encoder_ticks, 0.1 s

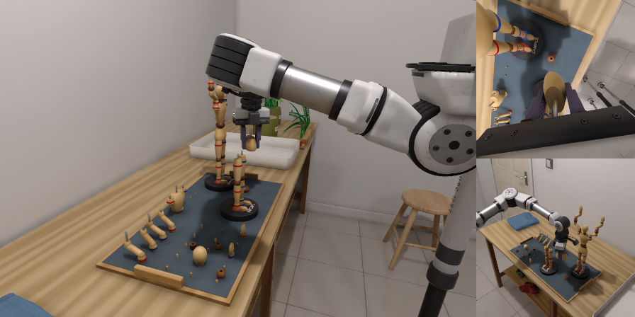R joints -4 107 99 91 73 82 -26, 655 -362 202, -1 0 -100, -85 -53 1, 35. Torso joints 669. Base. Camera 395 523 486, 30 -89 -34, -94 -33 1
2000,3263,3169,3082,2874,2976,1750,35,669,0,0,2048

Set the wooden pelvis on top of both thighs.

1926,3289,3114,3128,2847,3022,1926,25,669,0,0,2048
